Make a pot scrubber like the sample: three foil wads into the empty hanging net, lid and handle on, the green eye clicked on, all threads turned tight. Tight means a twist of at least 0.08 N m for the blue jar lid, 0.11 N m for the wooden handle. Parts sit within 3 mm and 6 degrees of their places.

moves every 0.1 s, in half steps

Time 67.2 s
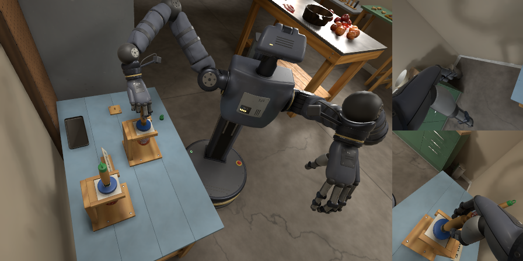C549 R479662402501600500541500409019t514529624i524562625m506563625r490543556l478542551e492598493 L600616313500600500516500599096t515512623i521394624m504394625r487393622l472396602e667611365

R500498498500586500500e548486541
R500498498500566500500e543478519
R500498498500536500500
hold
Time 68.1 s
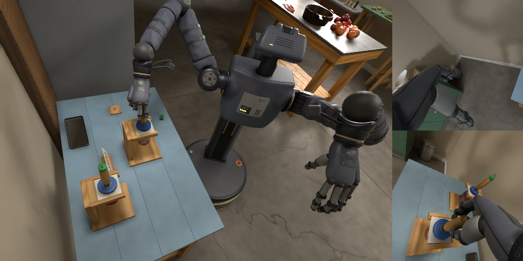C549 R479662401500600500502500400019t515528624i524562625m506563625r490543556l478542551e501594498 L600616313500600500516500599096t515512623i521394624m504394625r487393622l472396602e667611365

Rt500499500i500501500m500501500
Rt500498500i500502500m500502500
Rt500497500i500503500m500503500
Rt500496500i500504500m500504500
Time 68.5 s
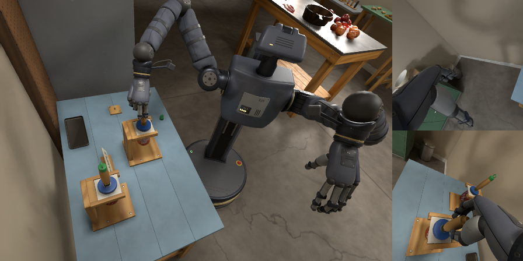C549 R479662401500600500502500400024t514526624i524564625m506565625r490543556l478542551e501594498 L600616313500600500516500599096t515512623i521394624m504394625r487393622l472396602e667611365

Rt500495500i500507500m500506500r500499502l501498502
Rt500497500r500498506l500499503
Rt501499500r500499504l501498506
Rr500499503l500499505
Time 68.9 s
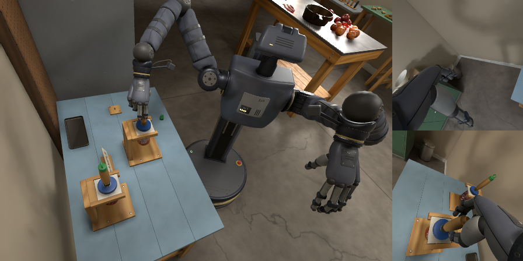C549 R479662401500600500502500400034t515522624i524571625m506571625r490541561l479540556e501594498 L600616313500600500516500599096t515512623i521394624m504394625r487393622l472396602e667611365

R500500502500496500500r500500502l500500503
R500500502500472500500l500500502e461540510
R500498500500442500500r500500502l500500502
R498498500500416500500r500500502
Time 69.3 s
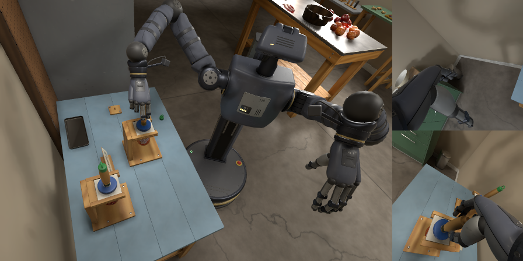C549 R479661402500600500533500405034t515522624i524571625m506571625r490541563l478540559e493602499 L600616313500600500516500599096t515512623i521394624m504394625r487393622l472396602e667610365

R496498499500398500500i499500500r500500502
R498498498500390500500r500500502
R502498498500390500500e418578415
R502498500502400500500r500499501
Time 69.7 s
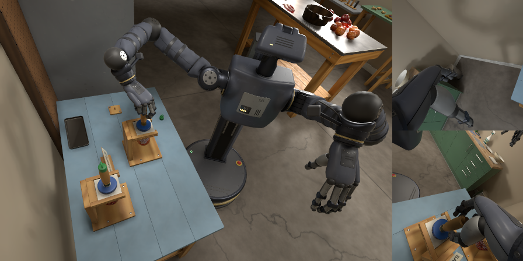C549 R479661401500600499591499460034t515522624i523571625m506571625r490541565l478540559e474621486 L600616313500600500516500599096t515512623i521394624m504394625r487393622l472396602e667611365

R500498502502412500500
R500500500502422500500
R500500500500436500500e472552433
R500502502500450500500e492498459
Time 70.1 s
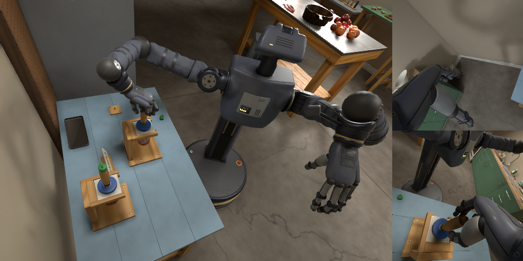C549 R478661401501600499599500514034t515522624i523571625m506571625r490540566l478540559e464634469 L600616313500600500516500599096t515512623i521394624m504394625r487393622l472396602e667610365

R502500502502454500500e508448473
R502498500502452500500e516426473
R502498498500436500500e524412462
R500500498500410502500e540392445
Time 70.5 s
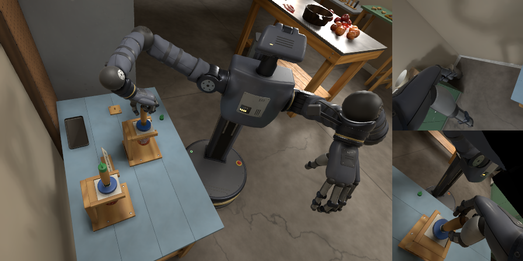C549 R478661402500600500583500556034t515522624i523571625m506571625r490540566l478540559e468619462 L600616313500600500516500599096t515512623i521394624m504394625r487393622l472396602e667610365

R500500498500394500500e558382441
R502500498500388500500e571386446
R504498501498388500500e565412463
R502498502500388498500
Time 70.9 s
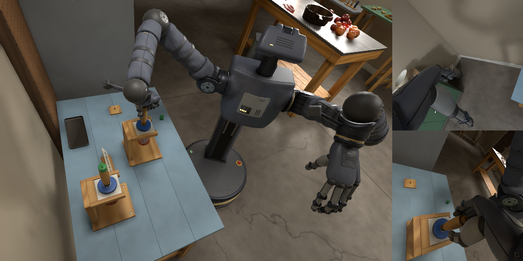C549 R479661401500600500512500599034t515522624i523571625m506571625r490540566l478540559e481596451 L600616313500600500516500599096t515512623i521394624m504394625r487393622l472396602e666611365

R500500502500388498500e520476510
R498502500498388500500e515482528
R502500500500388500500e511490545
R504500501500388500500e503502562
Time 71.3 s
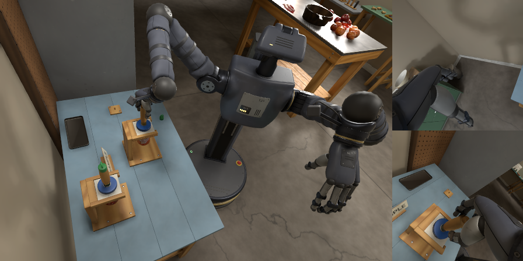C549 R479661401500600500432500573034t515522624i523571625m506571625r490540566l478540559e484593457 L600616313500600500516500599096t515512623i521394624m504394625r487393622l472396602e667611365

R502500502500390500500
R500500502500390500500e489530592
R498502500500400500500e493536591
R500500500500420500500
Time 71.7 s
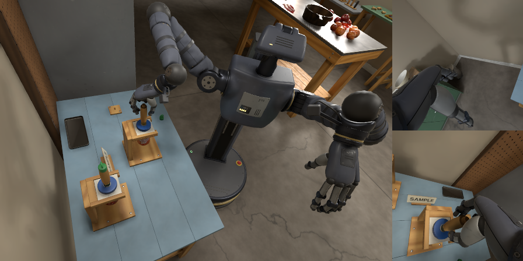C549 R479661402500600500401500511034t515522624i523571625m506571625r490540566l478540559e482599476 L600616313500600500516500599096t515512623i521394624m504394625r487393622l472396602e667611365

R502500500500448500500
hold
R500502500500496500500
hold
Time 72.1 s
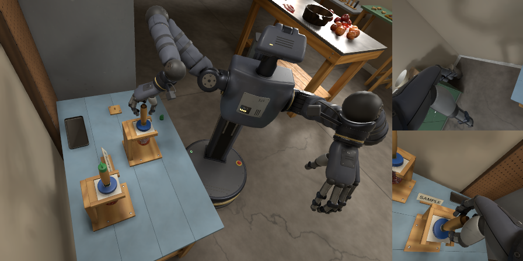C549 R479661402501600500401501487034t515522624i523571625m506571625r490540566l478540559e480606482 L600616313500600500516500599096t515512623i521394624m504394625r487393622l472396602e667611365

Rt500501500
Rt500505500i500495500m500495500
hold
Rt500505500i500495500
Rt500505500i500495500m500495500
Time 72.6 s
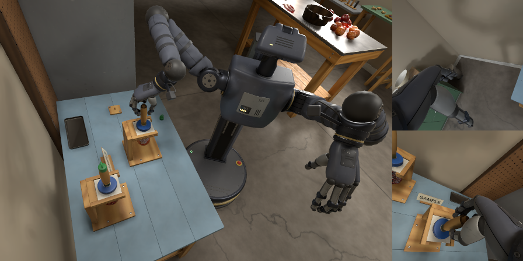C549 R479661402501600500401500487025t515527624i523567625m506567625r490540566l478540559e480606482 L600616313500600500516500599096t515512623i521394624m504394625r487393622l472396602e667611365

Rt500504500i500495500m500495500
Rt500499500i501500500
Rt500505498i500498499m500499499
Rt501514496i499495498m500496498r500501498l501500498
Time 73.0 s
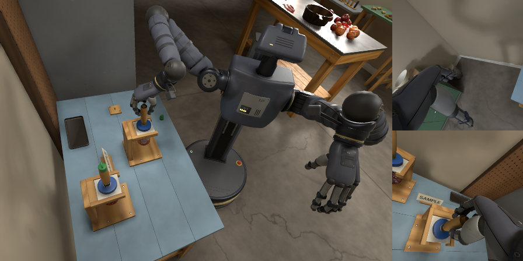C549 R479661402500600500401500487022t515527625i524565625m506564626r490540566l478540559e480606482 L600616313500600500516500599096t515512623i521394624m504394625r487393622l472396602e667611365

Rt501516495i499493498m500495497r500500497
Rt501514496l501500497
R500498500500516500500i499493498r500500497
R500498500500542500500m500494498r500500497l500500498
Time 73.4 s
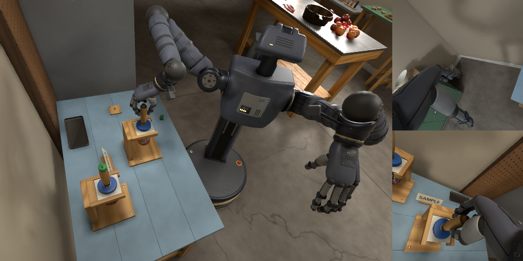C549 R479661402500600500400500492020t515530624i524564625m506564625r490540563l479540556e480604481 L600616313500600500516500599096t515512623i521394624m504394625r487393622l472396602e667611365

R500500498502570500500l500500498e519442430
R500500498502590500500t502514496r500500497l500500498
R500500498500598500500t502515496i499492498m500493497l500501498
R500500500500602500500t503517495i498491497m500491496r500501497l500501498e529458420
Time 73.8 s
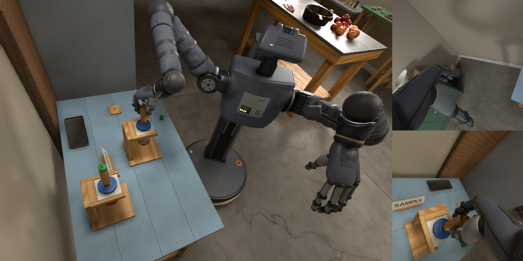C549 R479661401500600500415500553020t514530624i524564625m506565625r491540559l479540554e485592464 L600616313500600500516500599096t515512623i521394624m504394625r487393622l472396602e667611365

R500500502500602500500t503519494i498490497l500501498
R500500500500602500500l500501498
R500500500500602500500r499501499e499502457
R498500502500602500500e483516474
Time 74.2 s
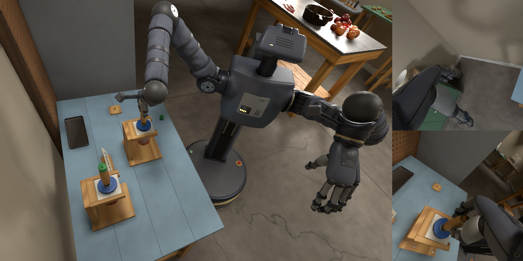C549 R479661401500600500478500598019t515530624i524564625m506564625r490541557l478541552e489589451 L600616313500600500516500599096t515512623i521394624m504394625r487393622l472396602e667611365

R498500502500602500500
R500500502498602500500r500501499
R500500500498602500500e487512514
R500500500500602500500e479520530
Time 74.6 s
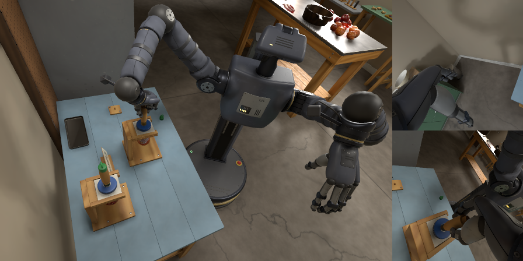C549 R479662401500600500554500584019t515530624i524564625m506564625r490542556l478541551e486591450 L600616313500600500516500599096t515512623i521394624m504394625r487393622l472396602e667611365

R500500502500602500500
R500500502500602500500e489512559
R502500502500602500500e491514570
R502500502500602500500e499512580
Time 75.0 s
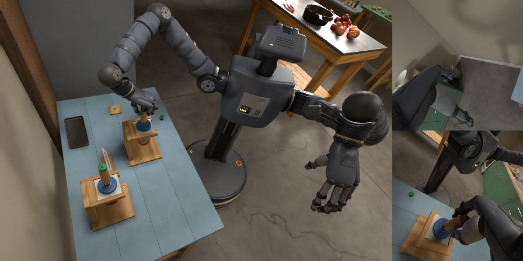C549 R478662402500600500598500521019t515530624i524564625m506564625r490542556l478541551e483594462 L600616313500600500516500599096t515512623i521394624m504394625r487393622l472396602e667611365

R500500502500602500500e513508585
R502500500500602500500e520508588
R502500500500602500500e522516597
R500500502500602500500e526524598
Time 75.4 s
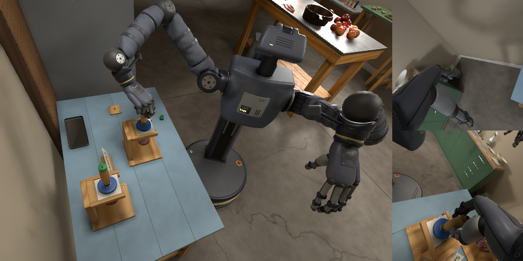C549 R479662402500600500584500445019t515530624i524564625m506564625r490542556l478541551e487597481 L600616313500600500516500599096t515512623i521394624m504394625r487393622l472396602e666611365

R500500500500602500500e534518589
R502502500500602502500e546504573
R502500500500592502500e550490552
R502500498500574500500e547482528
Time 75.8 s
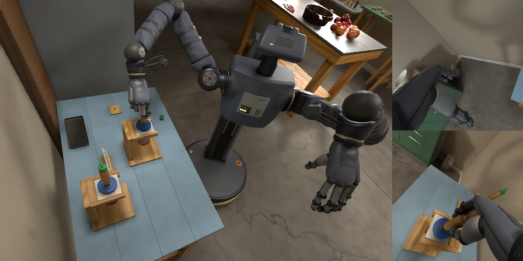C549 R479662402500600500524500403019t515530624i524564625m506564625r490542556l478541551e496598498 L600616313500600500516500599096t515512623i521394624m504394625r487393622l472396602e667610365

R500500498500548500500t504519494r500501499e532482511
R500500498500520500500
hold
hold
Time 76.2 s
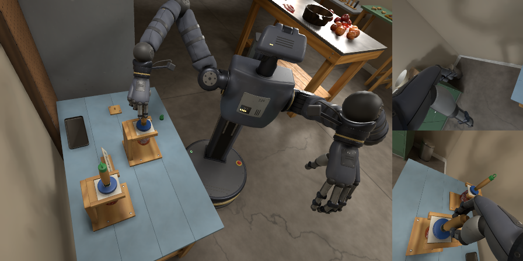C549 R479662402500600500502500400019t515530624i524564625m506564625r490543556l478541551e500596499 L600616313500600500516500599096t515512623i521394624m504394625r487393622l472396602e667611365

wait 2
Rt503513496i499493498m499494498
Rt501504499i500498499m500498499
Rt500499500i500501500m500501500
Rt500498500i500502500m501503500
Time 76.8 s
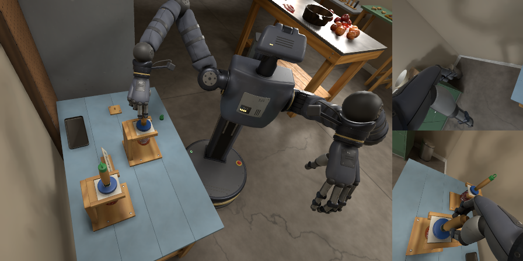C549 R479662402500600500502500400022t515528624i524565625m506565625r490543556l478541551e500596499 L600616313500600500516500599096t515512623i521394624m504394625r487393622l472396602e667611365

Rt500497500i500504500m500504500
Rt500496500i500505500m500505500r500500501
Rt500496500r500499502l500499504
Ri500503500r500498506l500499503
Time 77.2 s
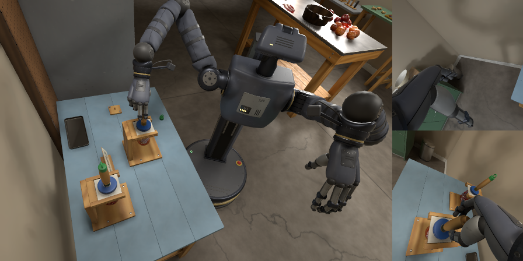C549 R479662402500600500502500400031t515524624i524570625m506570625r490542557l478541553e500596499 L600616313500600500516500599096t515512623i521394624m504394625r487393622l472396602e667611365

R500500500500494500500m500501500r500499504l501498506
R500500500500470500500r500497504l501499504
R498498500500440500500r500498504l500500503
R496498499500414500500l500500502
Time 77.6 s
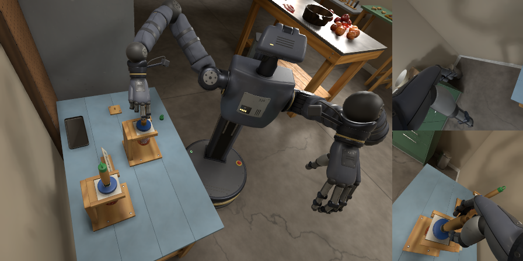C549 R479661402500600500534500406033t515523624i524571625m506571625r490539563l478540558e492604499 L600616313500600500516500599096t515512623i521394624m504394625r487393622l472396602e667611365

R498500500500396500500
R500500498500388500500r500501502
R502498498500390500500l500500501e418580413
R502498498502402500500
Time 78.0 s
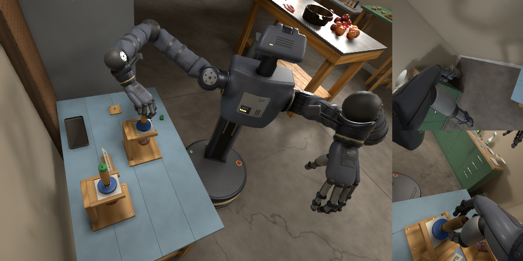C549 R479661401500600499592500461033t515523624i524571625m506571625r490540565l478539559e473622486 L600616313500600500516500599096t515512623i521394624m504394625r487393622l472396602e667611365

R500500500502412500500
R500500500502424500500
R500500500502444500500e473560435
R498502502502458500500e490512459
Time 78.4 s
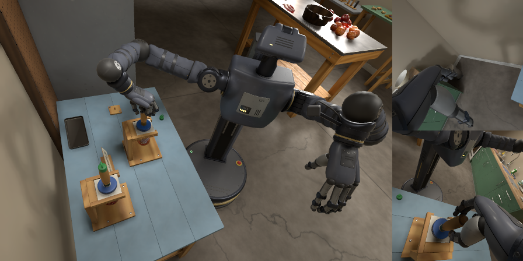C549 R479661401500600500599500512033t515523624i524571625m506571625r490540566l478539559e464637468 L600616313500600500516500599096t515512623i521394624m504394625r487393622l472396602e667611365

R500502502502460500500e505458478
R502498500500460500500e514428484
R504498499500456500500e517426479
R502500500500434500500e520426463
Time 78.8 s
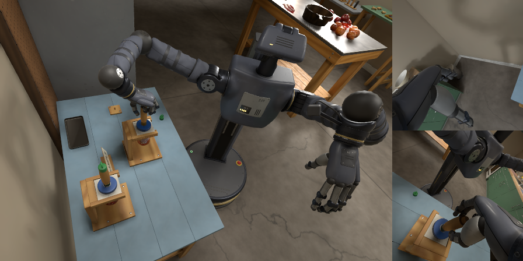C549 R479661401500600500592500540033t515523624i524571625m506571625r490540566l478539559e466625464 L600616313500600500516500599096t515512623i521394624m504394625r487393622l472396602e667611365

R500500498500408500500e535402450
R500500498500396500500e553388446
R502498498500390500500e554406456
R504498499498388500500e558418469
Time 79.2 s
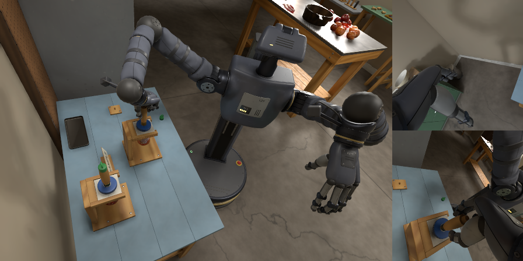C549 R479661401500600500539500592033t515523624i524571625m506571625r490540566l478539559e476604453 L600616313500600500516500599096t515512623i521394624m504394625r487393622l472396602e667611365

R502498500498388500500e560424488
R500498502500388500500e539454510
R500500502500388500500e509488533
R500500500500388498500e506494548
